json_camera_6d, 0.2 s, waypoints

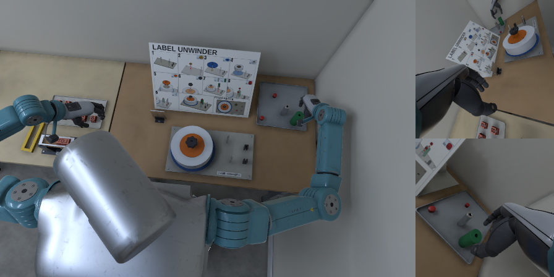R 382 -105 1059, 0 32 95, 1 -95 32, 38, tips 15 10 124, 15 83 126, 6 43 74. L -412 -65 943, -1 32 95, -81 56 -19, 43, tips 15 -18 124, 21 -76 126, 4 -75 126. Base. Camera 1077, 0 -32 -95
{"right": {"position": [0.382, -0.105, 1.059], "rotation": [-1.000, -0.013, -0.001, 0.012, -0.946, 0.324], "gripper": 0.038, "thumb": [0.015, 0.010, 0.124], "index": [0.015, 0.083, 0.126], "middle": [0.006, 0.043, 0.074]}, "left": {"position": [-0.412, -0.065, 0.943], "rotation": [0.591, 0.767, -0.251, -0.807, 0.559, -0.193], "gripper": 0.043, "thumb": [0.015, -0.018, 0.124], "index": [0.021, -0.076, 0.126], "middle": [0.004, -0.075, 0.126]}, "base": [0.000, 0.000, 0.000]}

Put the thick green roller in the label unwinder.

{"right": {"position": [0.382, -0.104, 1.061], "rotation": [-1.000, -0.013, -0.002, 0.011, -0.946, 0.324], "gripper": 0.038, "thumb": [0.014, 0.010, 0.124], "index": [0.016, 0.084, 0.126], "middle": [0.006, 0.043, 0.074]}, "left": {"position": [-0.412, -0.065, 0.943], "rotation": [0.591, 0.767, -0.251, -0.807, 0.559, -0.193], "gripper": 0.042, "thumb": [0.015, -0.018, 0.124], "index": [0.021, -0.075, 0.126], "middle": [0.004, -0.076, 0.126]}, "base": [0.000, 0.000, 0.000]}
